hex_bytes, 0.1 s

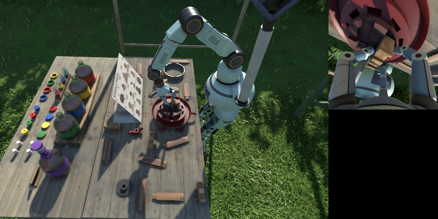R 57 1040 876, 39 92 -8, 5 7 100, 56, tips 0 -32 147, 30 17 146, -35 21 146. Base. Camera 1165, 2 79 61, 100 -3 0

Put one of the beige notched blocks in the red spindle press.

7DD7F879F80080080091F80080080080E805802800800800800800800
